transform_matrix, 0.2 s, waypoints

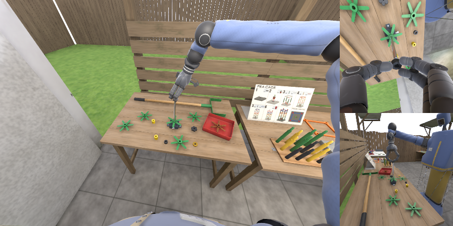R 723 -22 272, 0 34 -94, -89 44 16, 13, tips 0 -20 158, 15 16 160, -15 15 160. Base. Head 1 43. Camera 140 -3 688, 73 2 -69, 2 -100 0
matrix: -0.463 -0.886 -0.002 0.723 -0.834 0.435 0.340 -0.022 -0.300 0.159 -0.941 0.272; gripper: 0.013; thumb: 0.000 -0.020 0.158; index: 0.015 0.016 0.160; middle: -0.015 0.015 0.160
base: 0.000 0.000 0.000
head: 0.022 0.750

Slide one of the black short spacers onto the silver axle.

matrix: -0.461 -0.887 0.005 0.722 -0.833 0.435 0.341 -0.022 -0.305 0.153 -0.940 0.266; gripper: 0.000; thumb: 0.000 -0.014 0.155; index: 0.015 0.009 0.157; middle: -0.015 0.009 0.157
head: 0.020 0.751
